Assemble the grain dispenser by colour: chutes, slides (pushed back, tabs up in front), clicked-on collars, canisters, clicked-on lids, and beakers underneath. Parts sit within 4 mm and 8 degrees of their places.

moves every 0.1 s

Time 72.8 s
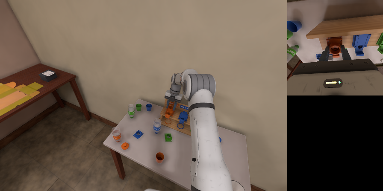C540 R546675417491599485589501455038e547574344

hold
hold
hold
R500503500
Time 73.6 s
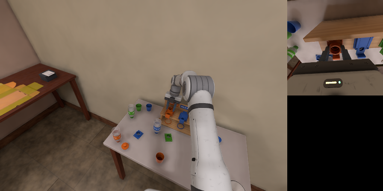C540 R547679417490598484589501455038e548576345

R500506499
R500507499
R500509499
R499513499
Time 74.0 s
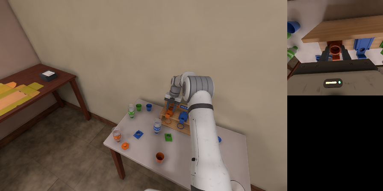C540 R547680417491598485589501455038e548577346

R499518499
R499521498
R499523498
R499523498
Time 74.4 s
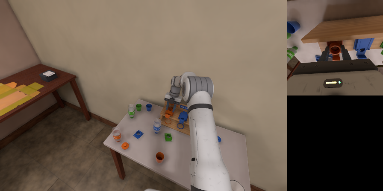C540 R547680418491598485589502455038e548578347

R499522498
R499516499
R499510499
R499504500
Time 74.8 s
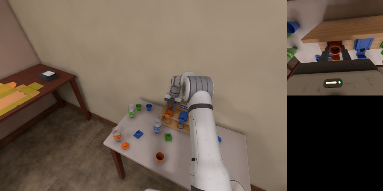C540 R547680417491598485589501455038e548577346

R500499500
R500497500
R500496500500500500500
R500496500
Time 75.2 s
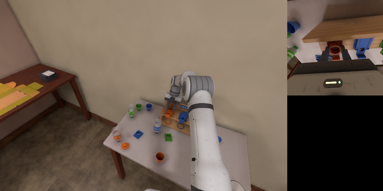C540 R547679417491598485589501455038e548576345

hold
hold
hold
R500502499
R500504499500500500514
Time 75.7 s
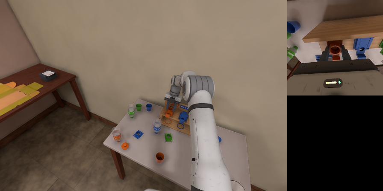C540 R547679417491598484589501455038e548576345

hold
R500501500
hold
hold
hold
